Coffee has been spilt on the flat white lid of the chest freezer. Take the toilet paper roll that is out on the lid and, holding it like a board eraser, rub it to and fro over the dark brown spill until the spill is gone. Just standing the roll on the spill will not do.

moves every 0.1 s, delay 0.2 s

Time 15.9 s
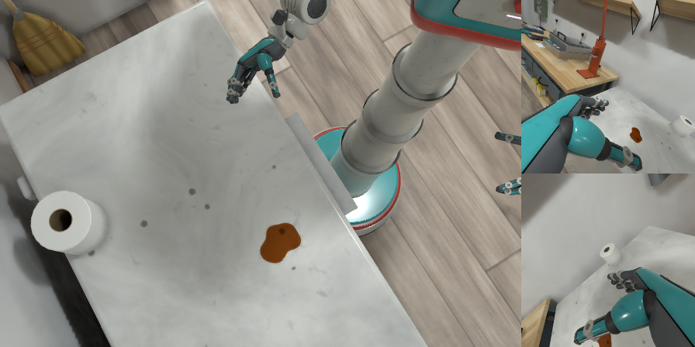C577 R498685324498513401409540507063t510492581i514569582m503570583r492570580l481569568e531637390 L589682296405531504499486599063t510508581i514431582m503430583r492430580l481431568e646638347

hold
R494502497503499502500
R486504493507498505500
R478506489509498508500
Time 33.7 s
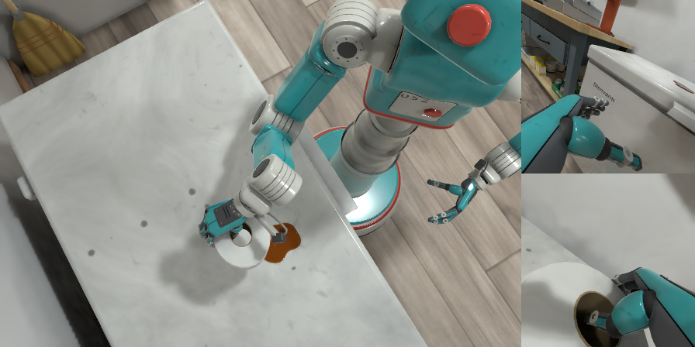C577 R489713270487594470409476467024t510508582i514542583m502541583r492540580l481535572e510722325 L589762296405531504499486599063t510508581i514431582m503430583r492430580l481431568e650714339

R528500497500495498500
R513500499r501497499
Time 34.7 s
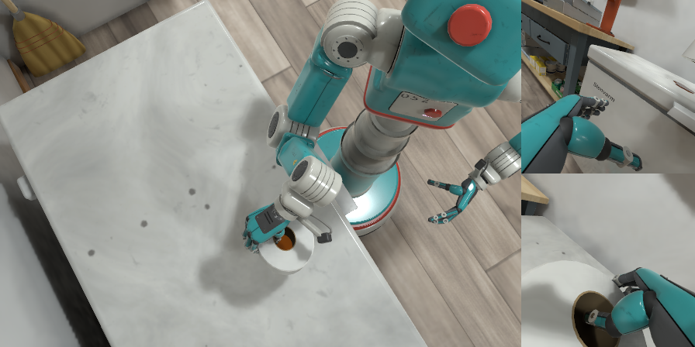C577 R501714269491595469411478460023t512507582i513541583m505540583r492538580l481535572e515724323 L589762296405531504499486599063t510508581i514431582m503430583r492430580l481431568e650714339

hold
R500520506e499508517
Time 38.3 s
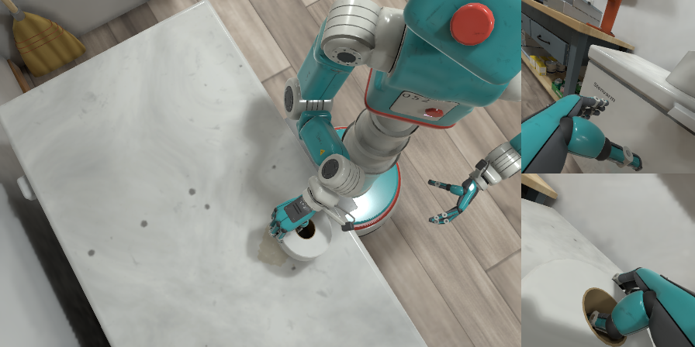C577 R509734276480592466414467461024t510507582i515541583m503540583r492538581l481535572e521732343 L589762296405531504499486599063t510508581i514431582m503430583r492430580l481431568e650714339

R465502513
R470502511
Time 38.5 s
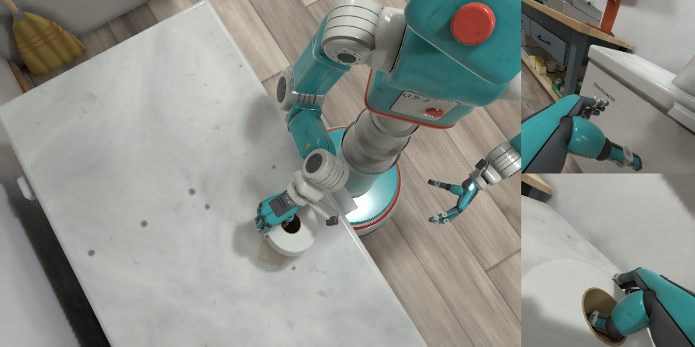C577 R501734279480592466414467461024t510507582i515541583m503540583r492538581l481535572e517731346 L589762296405531504499486599063t510508581i514431582m503430583r492430580l481431568e649714339

R476502508
R491502498
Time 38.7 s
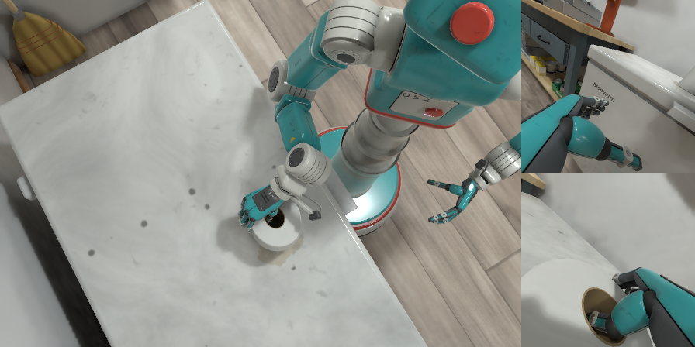C577 R494734281480592466414467461024t510507582i515541583m503540583r492538581l481535572e514729349 L589762296405531504499486599063t510508581i514431582m503430583r492430580l481431568e649714339

R507502487e502502486
R520502477e509504475
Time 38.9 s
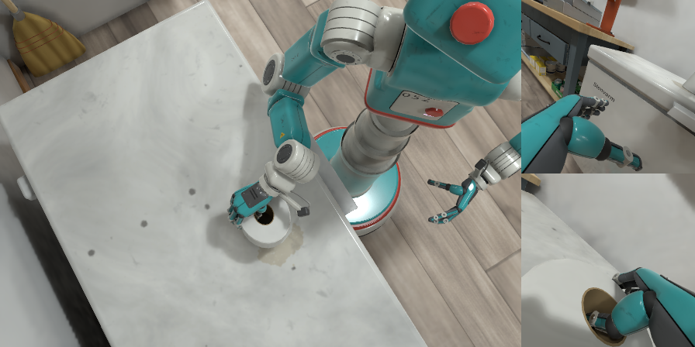C577 R493734281480592466414467461024t510507582i515541583m503540583r492538581l481535572e513729349 L589762296405531504499486599063t510508581i514431582m503430583r492430580l481431568e649714339

R526502471m500485492l501498499e515504470
R528502468e518502468
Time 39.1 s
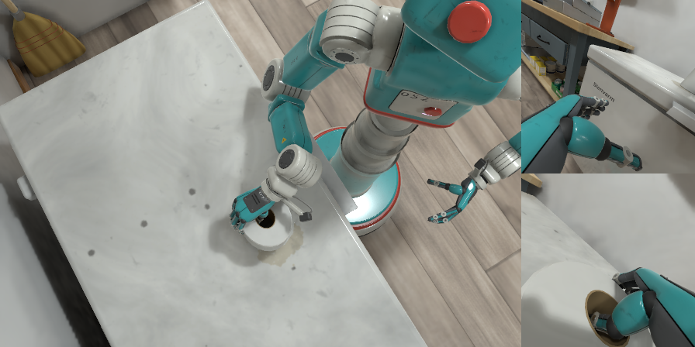C577 R498734275480592466414467460024t507507582i515541583m503541583r492540581l480536573e514730344 L589762296405531504499486599063t510508581i514431582m503430583r492430580l481431568e650714339

R527502469t507538485i498480490l503496498e518500469
R524501473e516498474
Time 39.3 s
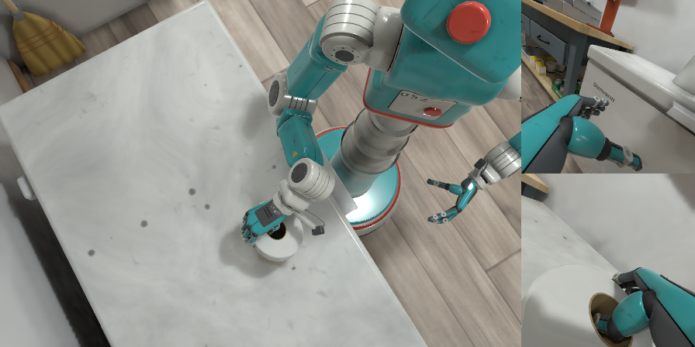C577 R502734270480592466414467460024t506507582i515541583m504541583r492540582l480537573e518730338 L589762296405531504499486599063t510508581i514431582m503430583r492430580l481431568e650714339

R520501479t509538485r501491496e510496480
R512501488e504497489
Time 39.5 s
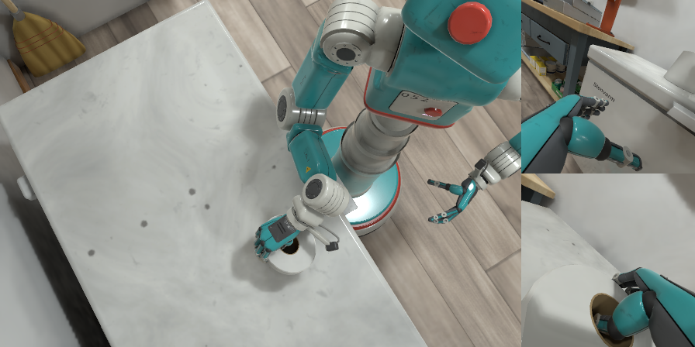C577 R507734264480592466414467460024t507507582i514541583m504541583r492540581l481536572e521730332 L589762296405531504499486599063t510508581i514431582m503430583r492430580l481431568e650714339

hold
Rt506538485m499485491r500493497l501499500
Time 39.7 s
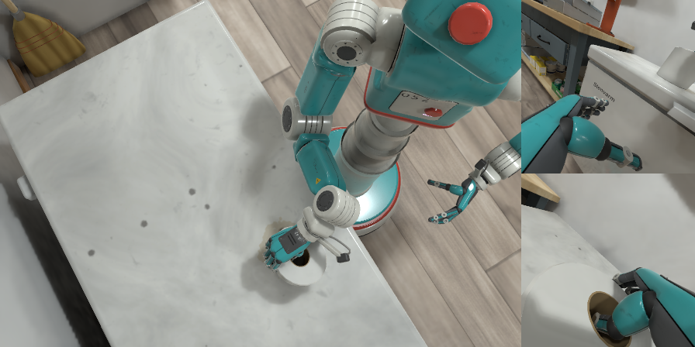C577 R510734261480592466415467460024t509507582i514541583m504540583r492539581l482535572e522729329 L589762296405531504499486599063t510508581i514431582m503430583r492430580l481431568e650714339

hold
R498501501
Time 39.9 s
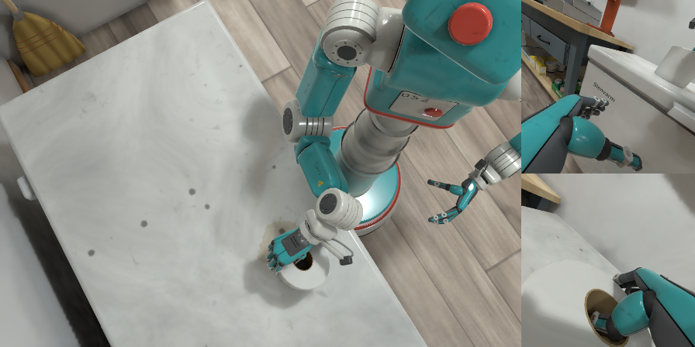C577 R510734261480592466415467460024t510507582i514541583m504540583r492539581l482535572e522729329 L589762296405531504499486599063t510508581i514431582m503430583r492430580l481431568e650714339

R490501504
R481501507
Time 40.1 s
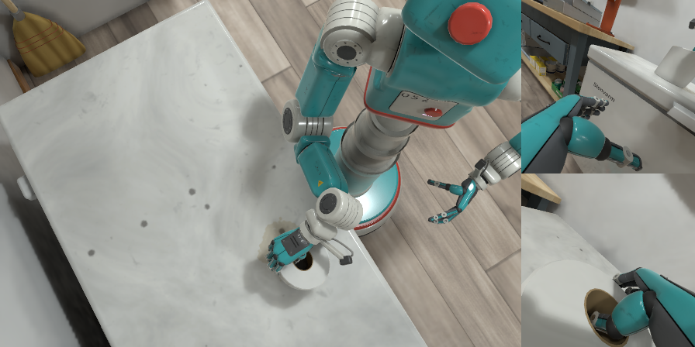C577 R510734261480592466415467460024t511507582i514541583m505540583r492538581l482535572e522729329 L589762296405531504499486599063t510508581i514431582m503430583r492430580l481431568e650714339

R472501510
R467501513
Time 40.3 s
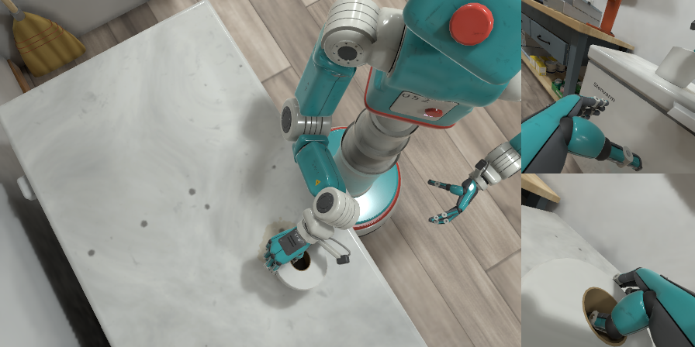C577 R505734262480592466414467460024t511507582i514541583m505540583r492538580l482534572e520729330 L589762296405531504499486599063t510508581i514431582m503430583r492430580l481431568e650714339

R465501514
R465501513
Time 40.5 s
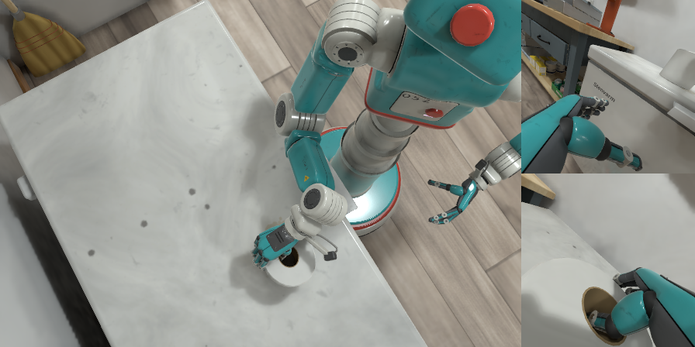C577 R500734264480592466414467460024t511507582i514541583m505540583r492538580l482534572e517729333 L589762296405531504499486599063t510508581i514431582m503430583r492430580l481431568e650714339

R469501511
R474500510t502538485m499485491l500499499e485495511
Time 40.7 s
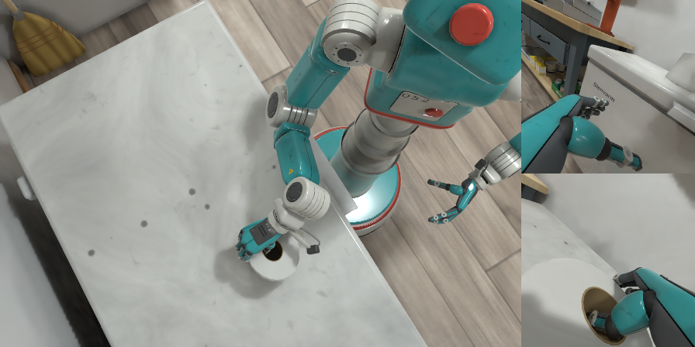C577 R493734267480592466414467461024t511507582i514541583m505540583r492538580l482534572e513728336 L589762296405531504499486599063t510508581i514431582m503430583r492430580l481431568e650714339

R478491509499502501500e486493507
R478482509499504501500
